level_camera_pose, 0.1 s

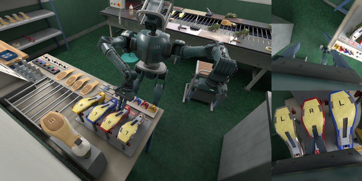R -73 652 474, -26 86 -43, -85 0 52, 12. L 337 493 402, 0 100 0, -94 0 35, 110. Base. Camera 1620, 2 72 69, 100 -3 0
R482663368474586457415500552012 L584623350500600500406500535110 B500500500

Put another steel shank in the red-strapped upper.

R481665367473586457415500552000
